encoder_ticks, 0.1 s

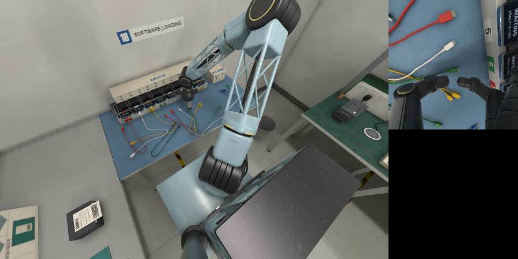R joints 60 46 49 122 -71 35 64, 613 -211 852, 15 -7 -99, 90 -40 17, 15, tips 0 -21 158, 30 124 157, 0 18 160, -30 125 157. Torso joints 494. Base. Camera -3 163 1631, 44 -31 -85, -57 -82 0
2733,2569,2609,3432,1237,2449,2778,15,0,-21,158,30,124,157,0,18,160,-30,125,157,494,0,0,2048

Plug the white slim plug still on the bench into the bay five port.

2788,2606,2666,3420,1259,2475,2533,15,0,-21,158,30,124,157,0,18,160,-30,125,157,493,0,0,2048
